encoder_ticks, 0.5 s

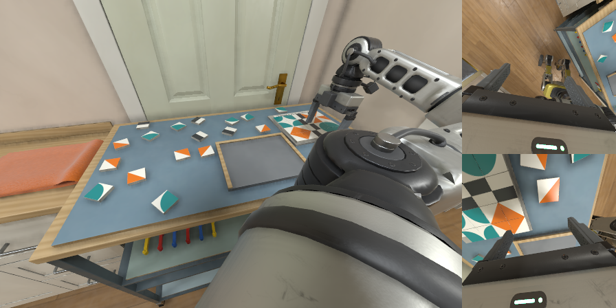R joints 92 132 -77 101 -82 104 -82, 107 -599 101, 6 9 -99, -79 61 1, 110. L joints -8 146 36 74 144 -115 21, 344 299 418, 0 0 -100, 0 -100 0, 110. Torso joints 386. Base. Head -54 41. Camera 90 -68 368, 44 -61 -65, -81 -59 0
3096,3546,1167,3193,1111,3232,1115,110,1954,3713,2460,2889,3689,736,2283,110,386,0,0,2048,1434,2514

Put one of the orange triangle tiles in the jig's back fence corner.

3063,3619,1196,3204,1068,3232,1126,110,1954,3713,2459,2889,3689,737,2283,110,386,0,0,2048,1435,2513
